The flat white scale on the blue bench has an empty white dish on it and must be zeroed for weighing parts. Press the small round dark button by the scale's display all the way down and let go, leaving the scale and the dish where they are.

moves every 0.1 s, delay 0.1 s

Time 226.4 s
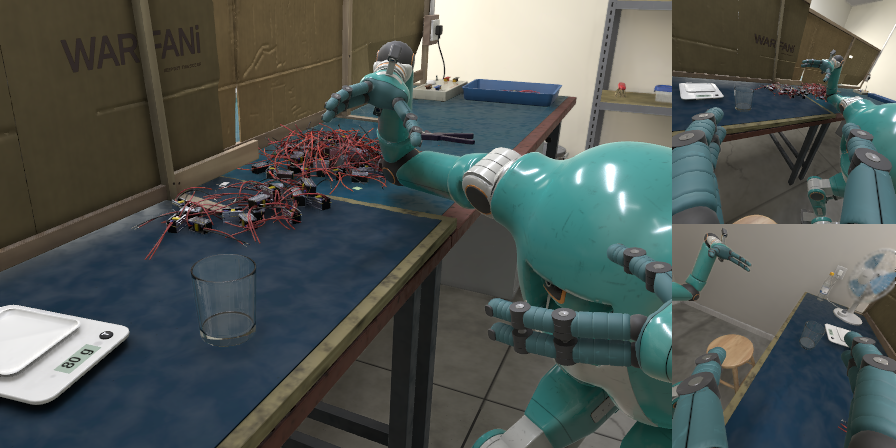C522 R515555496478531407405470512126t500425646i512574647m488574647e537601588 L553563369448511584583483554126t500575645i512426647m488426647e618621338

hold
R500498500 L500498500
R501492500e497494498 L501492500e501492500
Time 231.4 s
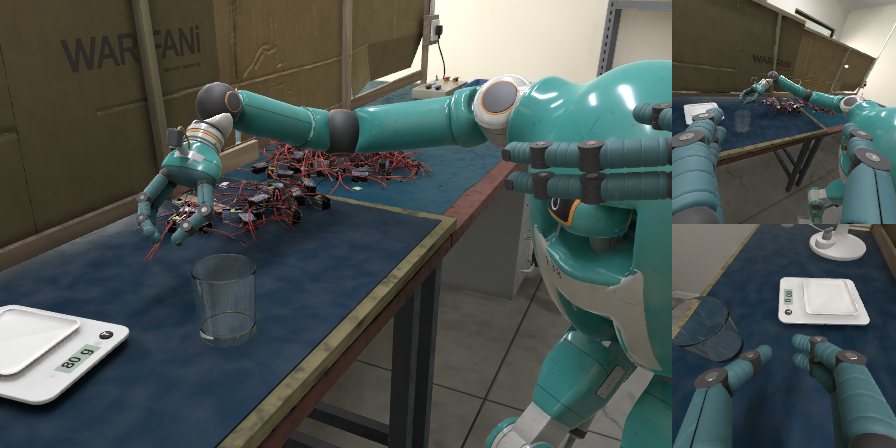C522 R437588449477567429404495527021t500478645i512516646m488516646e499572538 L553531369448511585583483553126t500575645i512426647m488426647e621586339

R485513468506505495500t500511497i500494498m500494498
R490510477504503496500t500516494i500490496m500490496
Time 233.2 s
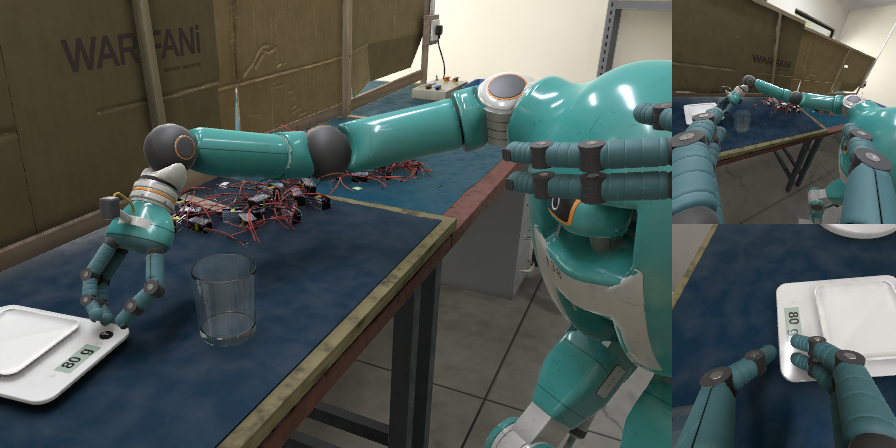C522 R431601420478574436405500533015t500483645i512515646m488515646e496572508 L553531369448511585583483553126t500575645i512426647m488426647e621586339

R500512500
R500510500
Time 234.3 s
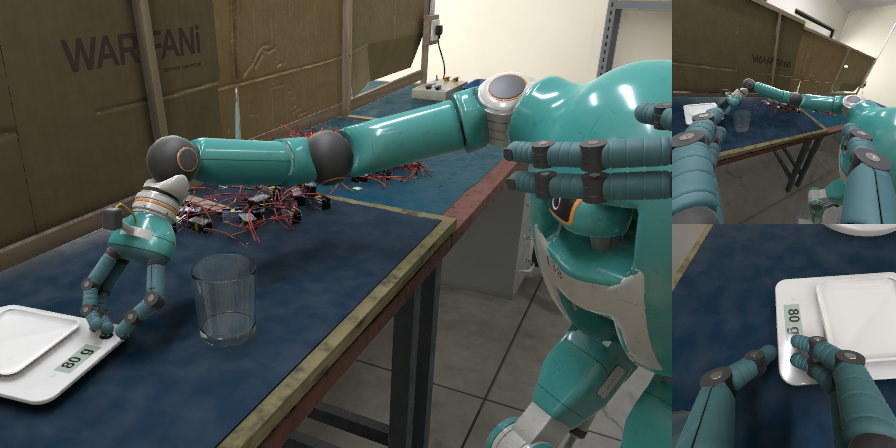C522 R431603420477573436405499532018t500481645i512518646m488515646e496574508 L553531369448511585583483553126t500575645i512426647m488426647e621586339

R497466508499500500500t500474500i500526500m500539499e495481507
R497461516t500473500i500528500m500531498
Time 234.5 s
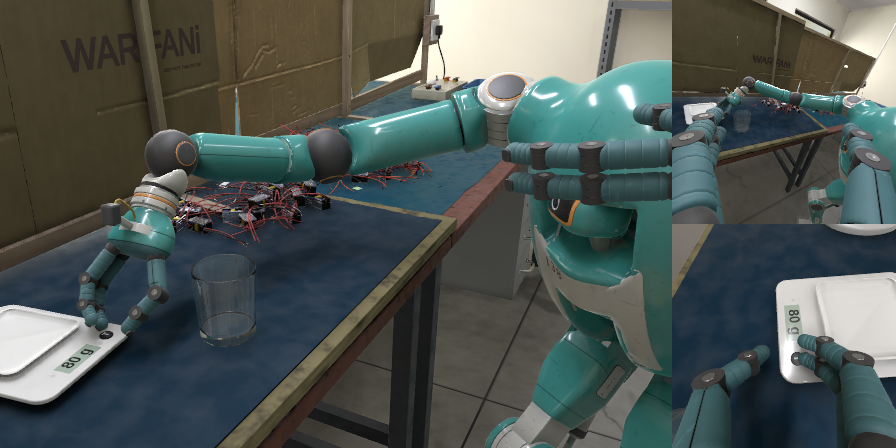C522 R431598420478574436405500532047t500468646i512530647m488535647e495570510 L553531369448511585583483553126t500575645i512426647m488426647e621586339

R495464524t500473500i500528500m500524499
R493468529t500471500i500529500m500518500
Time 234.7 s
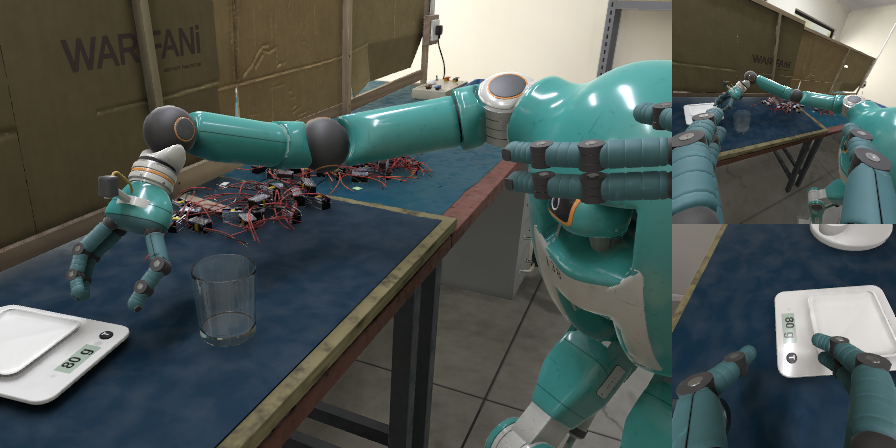C522 R430590425478573436405500533082t500452646i512547647m488555646e495566513 L553531369448511585583483553126t500575645i512426647m488426647e621586339

R493471531t500478499i500519500m500513501
R493473532t500486500i500512500m500509501 L500500500
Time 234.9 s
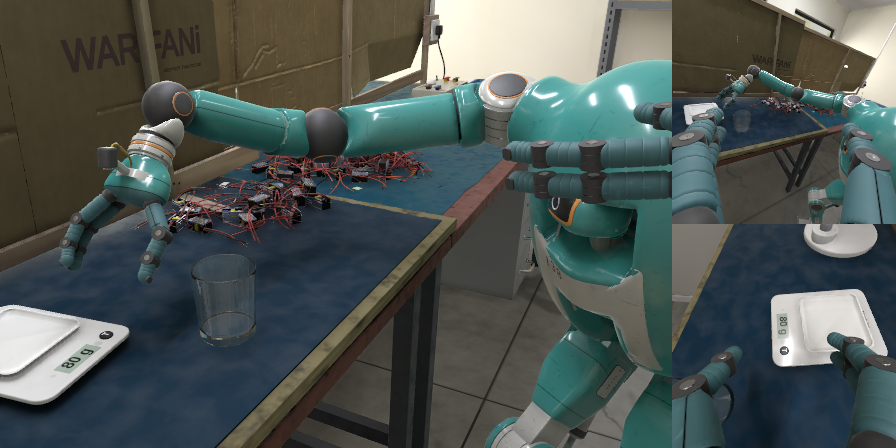C522 R428583431478573436405500533114t500434646i512564647m488566646e494563517 L553531369448511585583483553126t500575645i512426647m488426647e621586339

R493477531i500506499m500506500
R493480528t500498500
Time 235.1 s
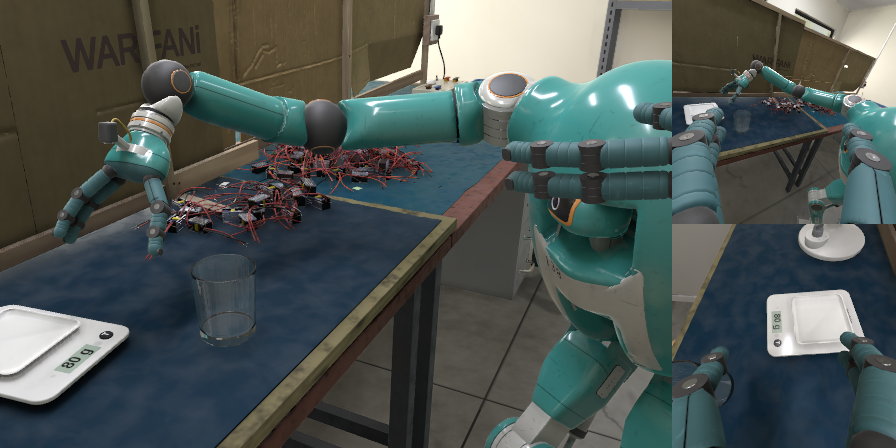C522 R427577438478573436405500533126t500426646i512571647m488572647e494561520 L553531369448511585583483553126t500575645i512426647m488426647e621586339

R494485522
R496489516
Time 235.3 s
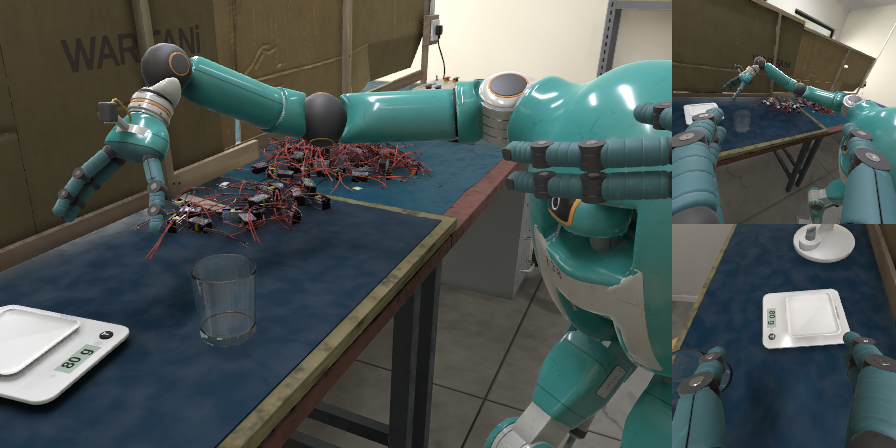C522 R425573444478573436405500532126t500425646i512573646m488574647e494559523 L553531369448511585583483553126t500575645i512426647m488426647e621586339

R499494508i500501500
hold
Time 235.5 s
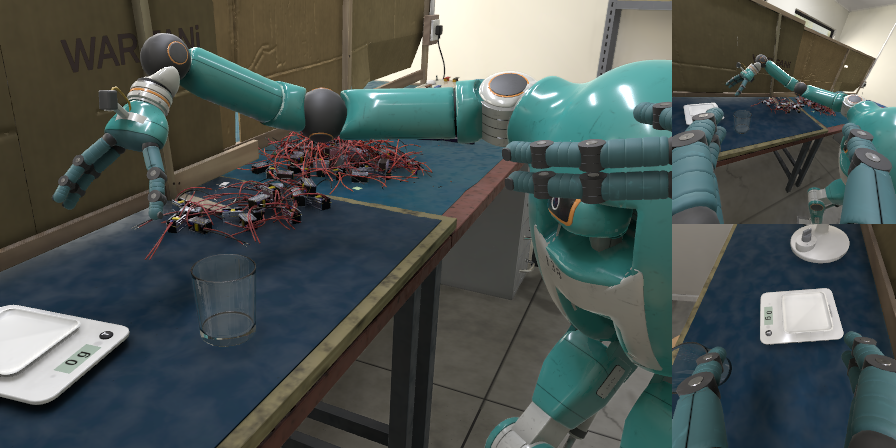C522 R425571447478573436405500532126t500425646i512573646m488574647e494558524 L553531369448511585583483553126t500575645i512426647m488426647e621586339

hold
hold
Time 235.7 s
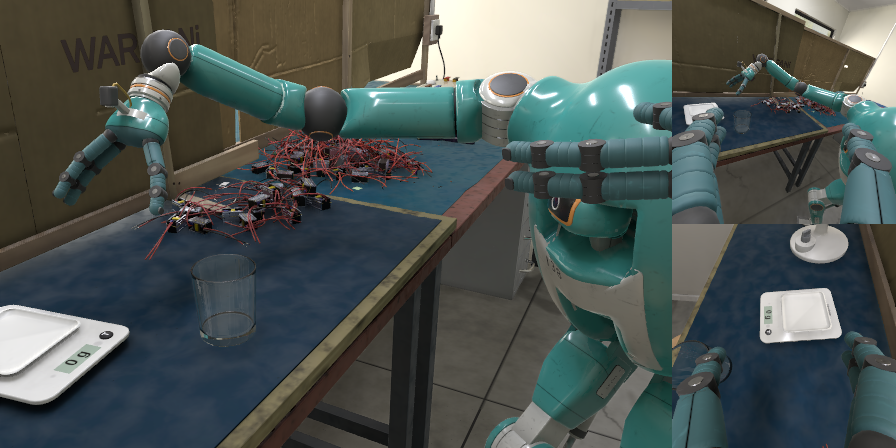C522 R425571447478573436405500532126t500425646i512574646m488574647e494558524 L553531369448511585583483553126t500575645i512426647m488426647e621586339

hold
hold
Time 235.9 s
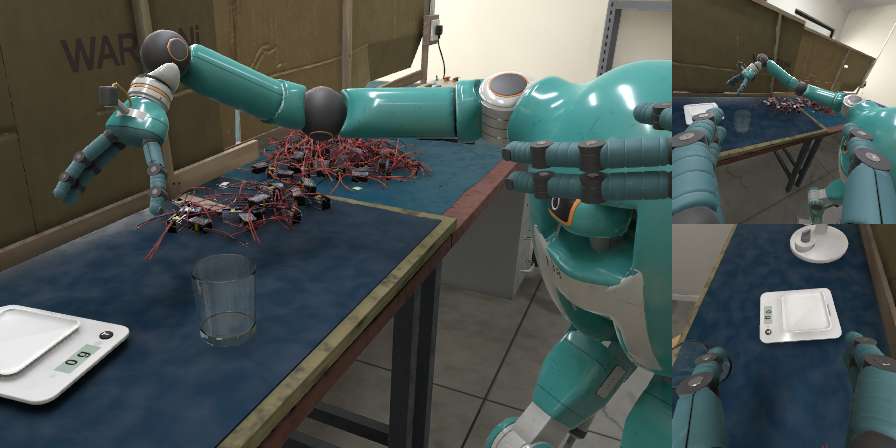C522 R425571447478573436405500532126t500425646i512574646m488574647e494558524 L553531369448511585583483553126t500575645i512426647m488426647e621586339

hold
hold
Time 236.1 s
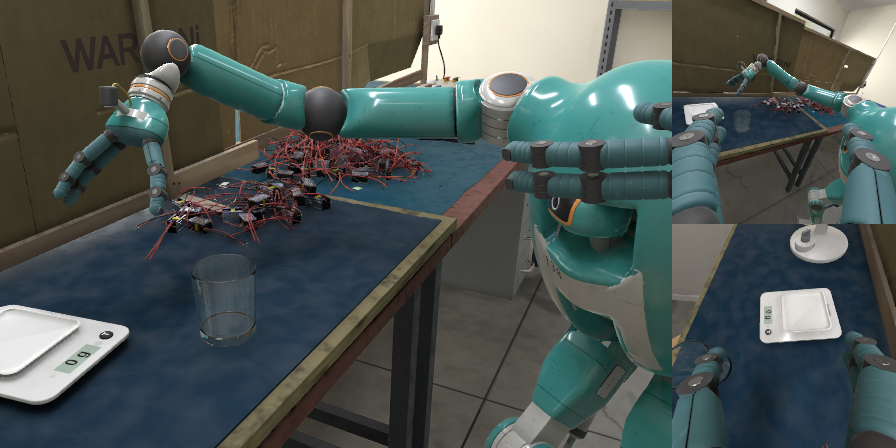C522 R425571447478573436405500532126t500425646i512574646m488574647e494558524 L553531369448511585583483553126t500575645i512426647m488426647e621586339

hold
hold
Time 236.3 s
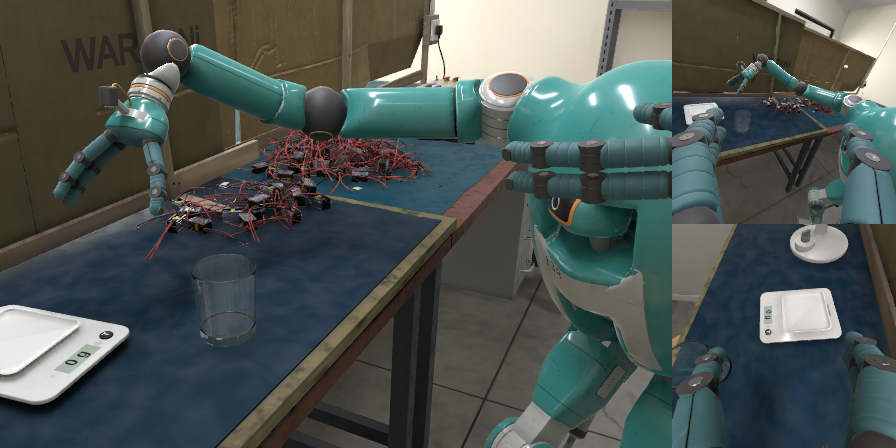C522 R425571447478573436405500532126t500425646i512574646m488574647e494558524 L553531369448511585583483553126t500575645i512426647m488426647e621586339

done
